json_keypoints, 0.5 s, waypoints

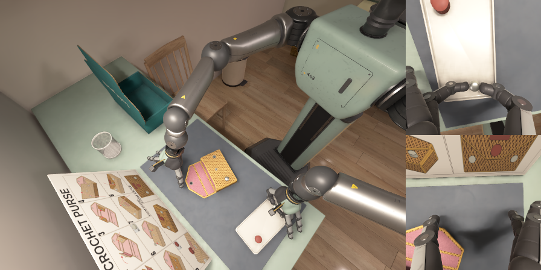R 753 -85 57, 34 1 -94, 30 -95 9, 126, tips 0 -75 145, 23 102 130, 0 74 147, -23 102 130. L 449 239 16, 17 0 -98, -1 -100 0, 16, tips 0 19 129, 23 -102 129, 0 -15 131, -23 -102 129. Base. Camera 715 235 801, -20 -47 -86, -87 48 -6
{"right": {"points": [712.2, -86.7, 170.1, 731.5, -15.7, 50.4, 774.8, -154.6, 64.3], "thumb": [0.0, -75.3, 145.2], "index": [23.0, 101.8, 129.9], "middle": [0.0, 74.0, 146.6], "ring": [-23.0, 101.8, 129.9]}, "left": {"points": [428.1, 238.7, 134.5, 449.0, 220.5, 16.4, 449.2, 256.9, 16.4], "thumb": [0.0, 19.2, 129.0], "index": [23.0, -102.5, 129.2], "middle": [0.0, -14.9, 130.5], "ring": [-23.0, -102.5, 129.2]}, "base": [0.0, 0.0, 0.000]}

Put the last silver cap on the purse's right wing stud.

{"right": {"points": [711.9, -87.4, 170.1, 731.2, -16.5, 50.4, 774.5, -155.3, 64.2], "thumb": [0.0, -74.9, 145.4], "index": [23.0, 103.1, 128.6], "middle": [0.0, 73.7, 146.4], "ring": [-23.0, 103.1, 128.6]}, "left": {"points": [427.9, 239.4, 134.8, 449.1, 228.7, 16.7, 449.1, 248.7, 16.6], "thumb": [0.0, 16.3, 127.5], "index": [23.0, -98.5, 132.7], "middle": [0.0, -8.2, 128.1], "ring": [-23.0, -98.5, 132.7]}, "base": [-0.1, 0.6, 0.000]}
